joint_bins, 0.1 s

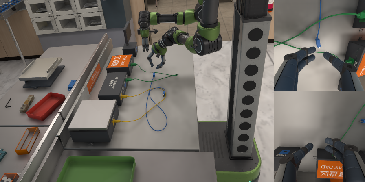R joints 1 -5 100 -39 -84 -98, 457 -294 111, 8 2 -100, -16 99 0, 30, tips 0 -25 145, 12 23 147, -12 23 147. L joints -63 -1 83 -56 -59 -102, 381 -122 72, 30 -3 -95, 95 -9 30, 19, tips 0 19 145, 12 -18 147, -12 -17 147. Torso joints 730. Base. Camera 186 1294 866, 19 -81 -56, -98 -14 -14

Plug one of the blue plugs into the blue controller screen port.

128 128 128 128 128 128 61 128 128 128 128 128 128 128 128 128 128 128 123 125 131 133 40 128 128 128 128 128 128 128 128 128 128 128 128 128
